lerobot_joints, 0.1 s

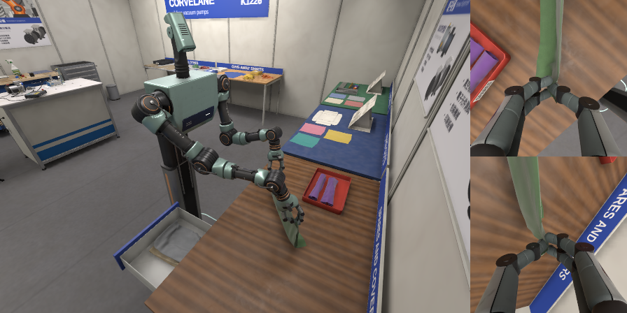R joints 39 -15 54 -5 -65 -32, 706 -55 975, 44 18 -88, 66 60 46, 0, tips 0 -10 145, 12 2 145, -12 2 146. L joints 6 0 108 7 -101 42, 490 204 974, 23 -14 -96, -75 -65 -9, 0, tips 0 9 145, 12 -2 146, -12 -2 146. Torso joints 866. Base. Camera 840 -711 1716, -48 69 -55, 83 56 -2
{"right_j1.pos": 38.7, "right_j2.pos": -15.3, "right_j3.pos": 53.7, "right_j4.pos": -5.1, "right_j5.pos": -65.3, "right_j6.pos": -32.2, "right_grip.pos": 0, "right_thumb_x.pos": 0.0, "right_thumb_y.pos": -9.6, "right_thumb_z.pos": 144.6, "right_index_x.pos": 11.5, "right_index_y.pos": 2.1, "right_index_z.pos": 145.1, "right_middle_x.pos": -11.5, "right_middle_y.pos": 2.3, "right_middle_z.pos": 146.4, "left_j1.pos": 6.1, "left_j2.pos": -0.5, "left_j3.pos": 108.2, "left_j4.pos": 7.5, "left_j5.pos": -100.7, "left_j6.pos": 42.3, "left_grip.pos": 0, "left_thumb_x.pos": 0.0, "left_thumb_y.pos": 8.9, "left_thumb_z.pos": 145.4, "left_index_x.pos": 11.5, "left_index_y.pos": -1.9, "left_index_z.pos": 146.3, "left_middle_x.pos": -11.5, "left_middle_y.pos": -2.4, "left_middle_z.pos": 145.6, "t1.pos": 865.8, "forward.pos": 0.0, "left.pos": 0.0, "turn_left.pos": 0.0}

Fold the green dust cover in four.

{"right_j1.pos": 37.0, "right_j2.pos": -15.1, "right_j3.pos": 54.9, "right_j4.pos": -6.1, "right_j5.pos": -65.7, "right_j6.pos": -32.6, "right_grip.pos": 0, "right_thumb_x.pos": 0.0, "right_thumb_y.pos": 14.5, "right_thumb_z.pos": 130.6, "right_index_x.pos": 11.5, "right_index_y.pos": -14.4, "right_index_z.pos": 136.2, "right_middle_x.pos": -11.5, "right_middle_y.pos": -17.9, "right_middle_z.pos": 135.0, "left_j1.pos": 4.9, "left_j2.pos": -1.3, "left_j3.pos": 107.5, "left_j4.pos": 7.5, "left_j5.pos": -100.3, "left_j6.pos": 42.1, "left_grip.pos": 0, "left_thumb_x.pos": 0.0, "left_thumb_y.pos": -17.1, "left_thumb_z.pos": 129.9, "left_index_x.pos": 11.5, "left_index_y.pos": 18.4, "left_index_z.pos": 134.7, "left_middle_x.pos": -11.5, "left_middle_y.pos": 15.2, "left_middle_z.pos": 135.7, "t1.pos": 865.8, "forward.pos": -0.1, "left.pos": 0.0, "turn_left.pos": 0.0}
